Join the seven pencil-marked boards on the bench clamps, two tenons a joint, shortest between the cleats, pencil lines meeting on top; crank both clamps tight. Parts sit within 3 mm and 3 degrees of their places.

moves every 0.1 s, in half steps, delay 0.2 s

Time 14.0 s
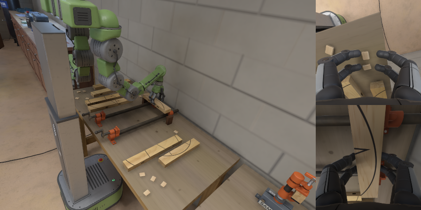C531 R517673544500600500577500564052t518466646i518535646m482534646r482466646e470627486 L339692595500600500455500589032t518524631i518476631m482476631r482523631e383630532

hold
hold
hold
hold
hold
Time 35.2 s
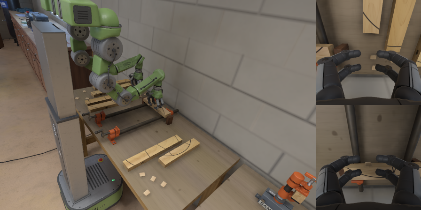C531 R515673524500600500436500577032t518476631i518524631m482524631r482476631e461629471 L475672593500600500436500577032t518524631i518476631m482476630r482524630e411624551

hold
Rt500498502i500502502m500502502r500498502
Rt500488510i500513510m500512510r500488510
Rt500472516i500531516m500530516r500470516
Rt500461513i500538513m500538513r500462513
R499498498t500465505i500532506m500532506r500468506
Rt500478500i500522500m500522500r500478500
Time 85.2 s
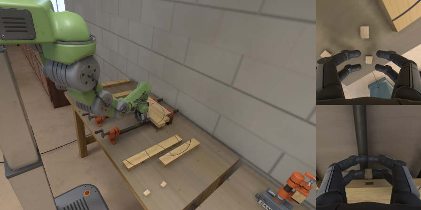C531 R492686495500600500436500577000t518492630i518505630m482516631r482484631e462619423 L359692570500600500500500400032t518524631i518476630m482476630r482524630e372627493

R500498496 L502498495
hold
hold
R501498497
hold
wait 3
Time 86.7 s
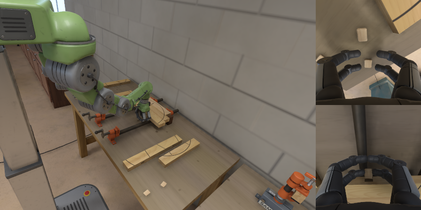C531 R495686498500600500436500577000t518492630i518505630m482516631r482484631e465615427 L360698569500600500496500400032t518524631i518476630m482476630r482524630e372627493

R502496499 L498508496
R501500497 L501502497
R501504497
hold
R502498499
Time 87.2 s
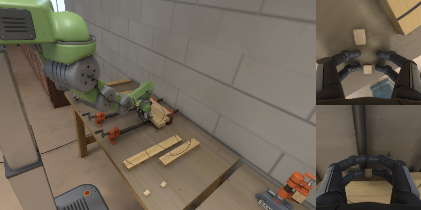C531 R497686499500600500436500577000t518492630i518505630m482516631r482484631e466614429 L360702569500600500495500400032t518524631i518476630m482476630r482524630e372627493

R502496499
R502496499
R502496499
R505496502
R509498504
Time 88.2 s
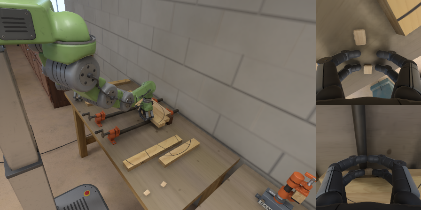C531 R499686502500600500436500577000t518492630i518505630m482516631r482484631e468610432 L360702569500600500495500400032t518524631i518476630m482476630r482524630e372627493

hold
Rt500499500i500500499m500497499r500503499 L499498498500502500500t500493500i500505500m500505500r500495500
R501496497t500493500i500508500m500502499r500499499 L499498498500504500500
Rt500487501i500516501m500506500r500494500 Lm500505500r500495500
R501496497t500486502i500518501m500508500r500492500 L498498496500502500500t500498500i500505500m500505500r500495500
R501494497t500491501m500508500r500492500 L498498496500504500500t500499500i500505500m500505500r500495500
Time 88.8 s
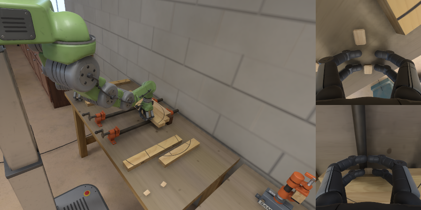C531 R500686502500600500436500577005t518487630i518508630m482517630r482484630e468610432 L360702569500600500493500400022t518518631i518480630m482480630r482520630e372627493

R500492496t500496500m500506500r500494500 L498498496500504500500t500498500
R497486495t500499499m500505500r500496500 L501498497500504500500t500502500i500501500m500501500r500499500
R493476492 Lt500500498i500502498m500503498r500496498
R490460490m500499500r500501500 L500500496500504500500t500499498i500503498m500505497r500495497
R489450488 L498498496
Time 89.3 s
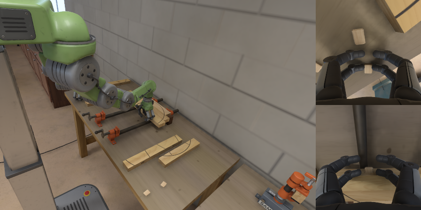C531 R500684501500600500436500577032t518476631i518524631m482526630r482474631e468611431 L360702569500600500490500400016t518517631i518485630m482484631r482516631e372627493

R491452491 L498490496i500503499r500495497
R492462493 L499482498t500499500m500507497r500494497
R495478496m500499500 L501468497t500498500i500503499r500493497
L501458497t500498499m500508496r500492496
L501454497t500498499i500503499m500509496r500491496
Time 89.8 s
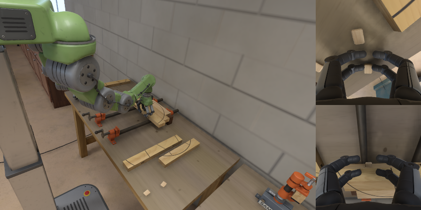C531 R497673500500600501436500577032t518476631i518524631m482525630r482475631e466612428 L360700568500600500489500401011t518515629i518489628m482484630r482516630e372627492

R500498496 L499458498t500498499i500503498m500510495r500490495
L499474498
L499488498
Lt500502503i500493505m500502501r500498501
Li500493505m500503501
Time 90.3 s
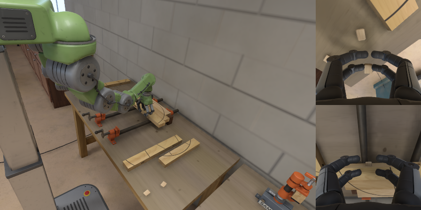C531 R497673500500600500436500577032t518476631i518524631m482524630r482476631e466612429 L360691569500600500489500401004t518512628i518493626m482484630r482516630e372627492

L504498495500502500500t500499502i500499503m500500501r500500501
L519498490500512500500t500495501i500504501m500500499r500500499
L540496481500526500500t500495500m500499499
L566494471500542500500t500496500i500505500
L585492463500554500500t500496500i500505500
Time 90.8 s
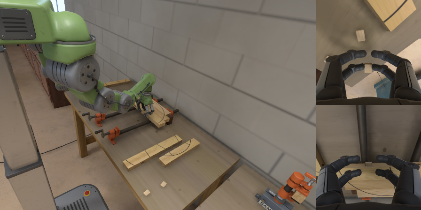C531 R497673500500600500436500577032t518476631i518524631m482524630r482476631e466612429 L362691568500600500483500401005t518511631i518490631m482484631r482516631e374628490

L598494459500562500500
L602492457500566500500t500497500
L604492457500566500500t500500499i500503498m500503499r500497499
L603492458499566498500t500499498i500505497m500505498r500496498
L603494458499566498500t500497499i500502499m500505500r500495500
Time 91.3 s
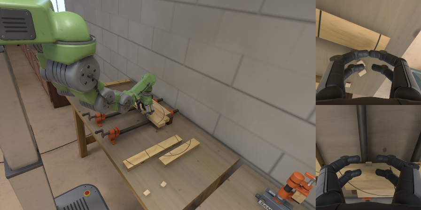C531 R497673500500600500436500577032t518476631i518524631m482524630r482476631e466612429 L386689558499600500436500423000t518507631i518494632m482483631r482516631e382632480

L602494457499566498500m500504501r500496501
L602492457499564498500m500504501r500496501
L603492456499564498500m500505500r500495500
L604492457501566497500m500505500r500495500
L604494457501566497500m500505500r500495500
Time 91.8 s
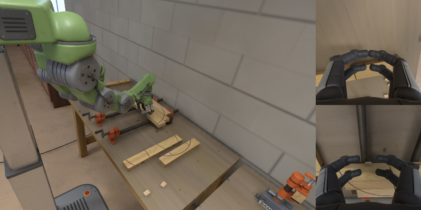C531 R497673500500600500436500577032t518476631i518524631m482524630r482476631e466612429 L412688548499600500404499471000t518506631i518493632m482490631r482510631e388633474

L602494457500566500500t500498498i500504498m500502499r500498499
L603492458500566500500t500497498i500506497m500503498r500498498
L603492458499566498500
L603492458499566498500i500505497
L600492458499564498500
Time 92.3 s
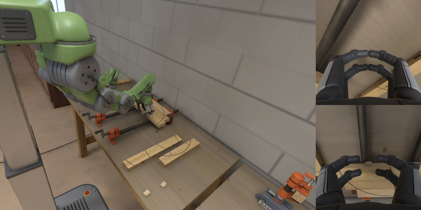C531 R497673500500600500436500577032t518476631i518524631m482524630r482476631e466612429 L440687537499600501405499531000t518506631i518494631m482493631r482506630e397631474

L595492460499558498500t500498498i500504497
L576496468499548498500
L555498475502536499500
L528498485501518497500
L508498493499506498500i500503498
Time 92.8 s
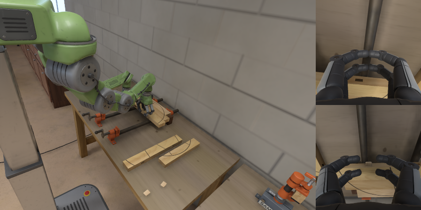C531 R497673500500600500436500577032t518476631i518524631m482524630r482476631e466612429 L464686528499600500434499575000t518506631i518494631m482493630r482506630e407628475

Lt500498499
hold
hold
Lt500499499
L499498498i500503498
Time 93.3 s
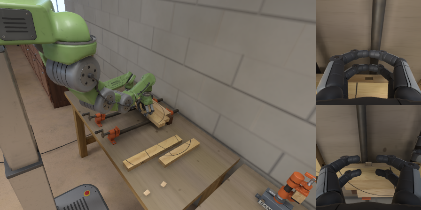C531 R497673500500600500436500577032t518476631i518524631m482524630r482476631e466612429 L465686527500600500436500577000t518506631i518494631m482493630r482506630e408628475

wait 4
L499498498i500502498
hold
hold
R504498478 L486496503500488500500t500501499i500500499m500500499r500500499
R509498454500498500500 L471492509500474500500t500509500i500492500m500493500r500507500
R517500425 L455486513502456499500t500517501i500483501m500486501r500515501
R521498409500496500500 L443480517502444499500t500517502i500482501m500484501r500516501
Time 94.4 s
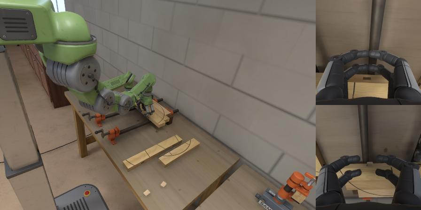C531 R499673494500600500436500577032t518476631i518524631m482524630r482476631e466615425 L461685529500600500427500568006t518512630i518490630m482490630r482510630e406628475

R525500395500496500500 L434480522500436500500
R527500390498496501500 L432480525501434502500t500504500
R527500390497494499500 L432480525501432502500t500500499i500498500
R527500390 L432482525498432501500
R527500390498496501500 L432482525498432501500i500501500
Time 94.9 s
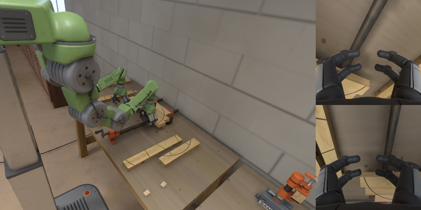C531 R505673470500600501433499574032t518476631i518524631m482524630r482476631e463625406 L446681534501600501403500523036t518526631i518474631m482476631r482524631e398630474

R527500390498496501500 L431480524500432500500
R527500390497494499500 L429480525501432502500t500499500
R527502390497494499500 L430480526501434502500i500501500
R525502391 L432480525500434500500
R527500390498496501500 L432480525500432500500
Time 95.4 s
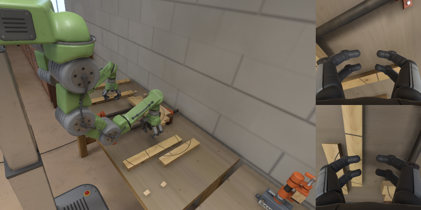C531 R512673439500600501430500571032t518476631i518524631m482524630r482476631e458629389 L427675542500600500410501457033t518524631i518475631m482476631r482524631e393631475

R527500390498494501500 L434482524500434500500
R527500390 L437482522501440502500
R527502390497496499500 L450486518499452503500
R527502390497496499500 L464488513500466500500
R527500390497494499500 L480494506500482500500
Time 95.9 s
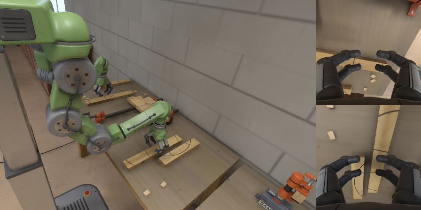C531 R519673414500600501427499569032t518476631i518524631m482524630r482476631e452629379 L412671548500600500441500419033t518524631i518476631m482476631r482524631e389630477

R527500390
R526500393499496498500
R526502400499496498500
R520500419497496499500
R513500441
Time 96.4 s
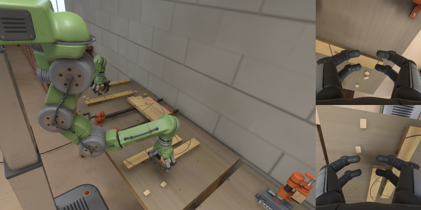C531 R525673387500600501425500566032t518476631i518524631m482524630r482476631e451628375 L410671549500600500448500415033t518524631i518476631m482476631r482524631e388630478

R507500467
R502500487
hold
hold
hold
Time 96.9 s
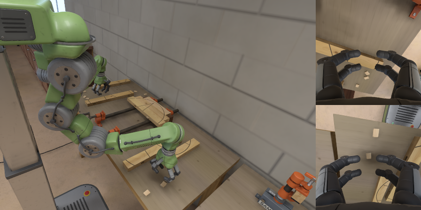C531 R527673379500600500424500565032t518476631i518524631m482524630r482476631e452628375 L410671549500600500448500415033t518524631i518476631m482476631r482524631e388630478

hold
hold
hold
R500500500
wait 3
B500504500
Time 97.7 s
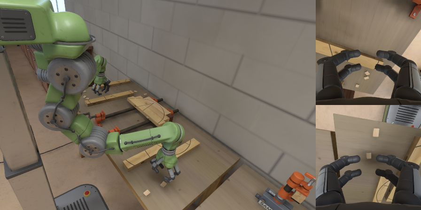C531 R528673380500600500424501565032t518476631i518524631m482524630r482476631e452628375 L410671549500600500448500415033t518524631i518476631m482476631r482524631e388630478

B500514501
B500529502
B499542503
B499550504
B499552504
B499548503
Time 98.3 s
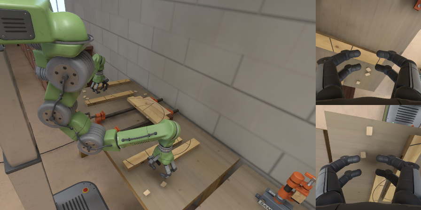C531 R518674392500600500424500564032t518476631i518524631m482524630r482476631e442628387 L399671560500600500448500414033t518524631i518476631m482476631r482524631e377630490

B499538502
B500523502
hold
hold
hold
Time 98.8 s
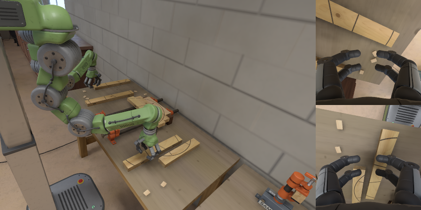C531 R506673407501600499423501564032t518476631i518524631m482524630r482476631e432628400 L386671574501600500449500414033t518524631i518476631m482476631r482524631e366630502

hold
R491494505500498500500
hold
hold
hold
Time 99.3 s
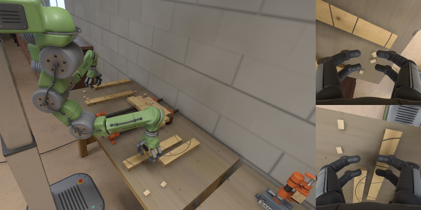C531 R508673406500600500422500563032t518476631i518524631m482524630r482476631e432627400 L387671573500600500449500414033t518524631i518476631m482476631r482524631e366630502

R503502496
hold
hold
L489506508500502500500
L476516520500504500500
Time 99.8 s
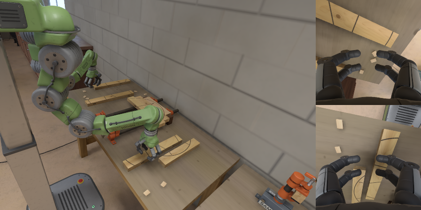C531 R507674406500600500422500563032t518476631i518524631m482524630r482476631e432628400 L387671573500600500449500414033t518524631i518476631m482476631r482524631e366630502

L460530535500506500500
R497498499 L446540547500510500500
L437548556500512500500
L435550560502512499500
L435550560503512501500
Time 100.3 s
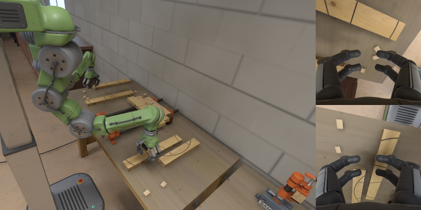C531 R507673406500600500422500563032t518476631i518524631m482524630r482476631e432628400 L377679583500600499443499418033t518524631i518476631m482476631r482524631e364630509

L436548557503512501500
L446540547503510501500
L458530536503508501500
L475516520
hold
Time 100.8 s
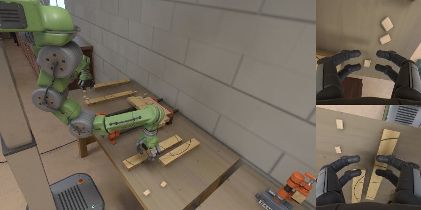C531 R507673406500600500422500563032t518476631i518524631m482524630r482476631e432628400 L362691597500600499436500423033t518524631i518476631m482476631r482524631e360625520

L499498498
hold
hold
hold
L500514496500512500500
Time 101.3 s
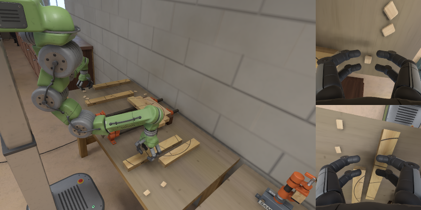C531 R507673406500600500422500563032t518476631i518524631m482524630r482476631e432628400 L361692598500600500436500424033t518524631i518476631m482476631r482524631e359625521

L499530494500522500500
L500536491499522498500
L498534492500516500500
L500528496502510499500
L500522496
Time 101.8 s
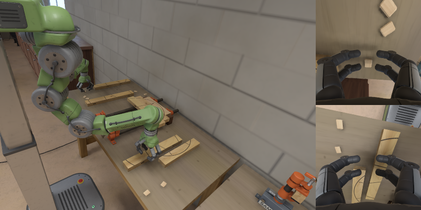C531 R507673406500600500422500563032t518476631i518524631m482524630r482476631e432628400 L361699597500600500426500433033t518524631i518476631m482476631r482524631e359626520

hold
L499502498
hold
hold
hold
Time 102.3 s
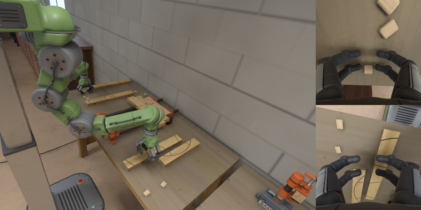C531 R507673406500600500422500563032t518476631i518524631m482524630r482476631e432628400 L361702597500600500424500435033t518524631i518476631m482476631r482524631e359626520

L499498498500502500500t500495500i500505500m500506500r500495500
Lt500490500
L496498497500504500500t500496500i500505500r500495500
Lt500498500i500505500m500506500r500495500
L498498496500504500500t500499500i500505500r500495500
L499498498500504500500i500504500
Lt500500499i500501500m500502499r500499500
